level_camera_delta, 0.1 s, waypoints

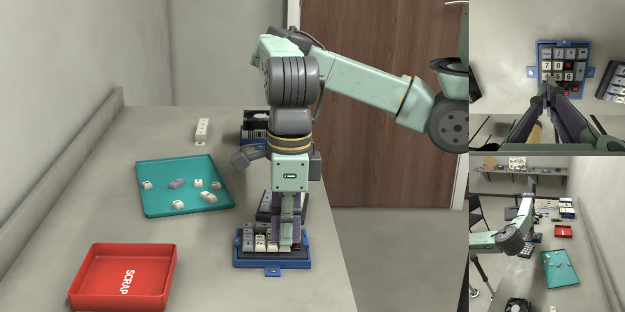R 75 449 743, -1 100 0, 3 0 100, 0. Base. Camera 498, 0 39 92, 100 1 0

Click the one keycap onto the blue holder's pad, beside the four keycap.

R500513500501500499501 B499500500
